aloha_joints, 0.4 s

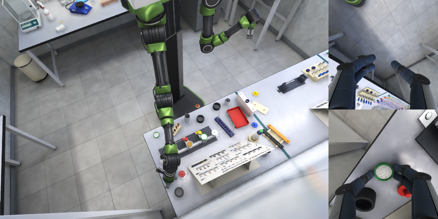R joints 35 37 46 -23 -48 -144, 596 -624 17, 0 0 -100, -48 88 0, 40, tips 0 -29 146, 12 28 147, -12 28 147. L joints 51 -4 135 -40 -99 -125, 252 552 207, 9 18 -98, -51 86 11, 34, tips 0 26 145, 12 -25 146, -12 -25 146. Torso joints 658. Base. Camera 771 -664 1218, -42 25 -87, 66 75 -10
[0.893, -0.069, 2.350, -0.692, -1.730, -2.189, 0.27, 0.000, 0.026, 0.145, 0.012, -0.025, 0.146, -0.012, -0.025, 0.146, 0.616, 0.643, 0.797, -0.397, -0.833, -2.505, 0.32, 0.000, -0.029, 0.146, 0.012, 0.028, 0.147, -0.012, 0.028, 0.147, 0.658, 0.000, 0.000, 0.000]

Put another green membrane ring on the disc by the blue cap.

[0.895, -0.069, 2.351, -0.690, -1.730, -2.191, 0.27, 0.000, 0.026, 0.145, 0.012, -0.026, 0.146, -0.012, -0.025, 0.146, 0.601, 0.550, 1.089, -0.383, -1.042, -2.526, 0.18, 0.000, -0.018, 0.143, 0.012, 0.021, 0.145, -0.012, 0.022, 0.145, 0.658, 0.000, 0.000, 0.000]
